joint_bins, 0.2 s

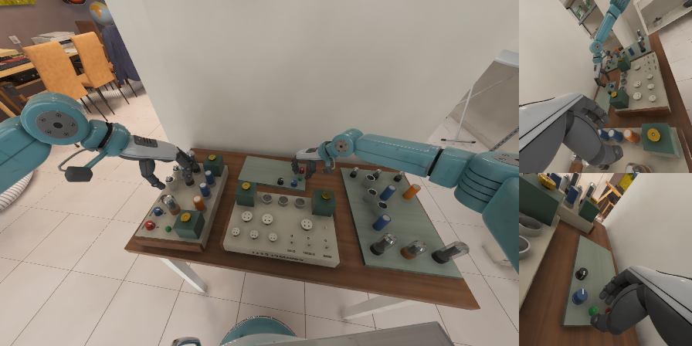R joints 80 45 -91 78 85 -38 -7, 594 -223 52, 0 0 -100, 77 64 0, 29, tips 15 25 124, 21 69 126, 4 69 125. L joints 70 53 -53 114 88 -74 -11, 460 175 215, 1 1 -100, -43 90 0, 45, tips 15 -17 124, 21 -77 125, 4 -77 125. Torso joints 314. Base. Head -6 47. Camera 145 -9 550, 68 -7 -73, -11 -99 0

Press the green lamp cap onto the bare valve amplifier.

123 125 128 123 127 132 125 51 128 131 128 128 125 128 128 125 128 128 128 128 128 128 128 128 119 128 128 128 128 128 128 128 128 128 128 128 128 128 128 128
